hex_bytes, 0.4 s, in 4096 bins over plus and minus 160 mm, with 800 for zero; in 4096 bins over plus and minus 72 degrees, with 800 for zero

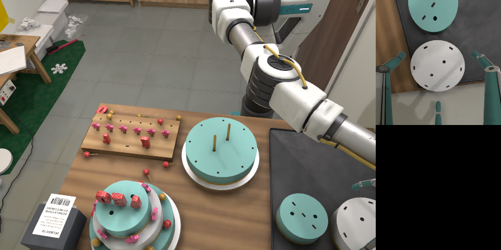R 447 728 227, 0 100 0, 73 0 68, 175, tips 0 -101 197, 88 51 197, -88 51 196. Base. Camera 1638, -3 79 61, 100 4 0

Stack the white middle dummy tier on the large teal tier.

8057ED96C800800800000800800800800800800800800800800800800
